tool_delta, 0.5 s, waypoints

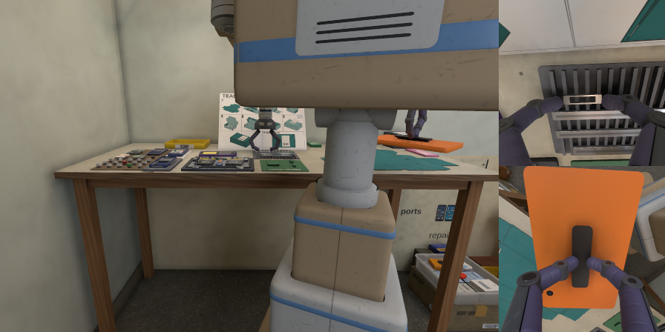R 489 90 754, 0 100 0, -80 0 -60, 10, tips 0 -13 144, 0 14 145. L 70 219 1119, 0 100 0, 100 0 0, 47, tips 0 32 129, 0 -31 130. Base. Camera 1029, 0 25 97, 100 -1 0

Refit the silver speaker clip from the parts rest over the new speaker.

R500500500500500500490t500536475i500451458 L500501500500500500479t500494500i500505500 B500500500
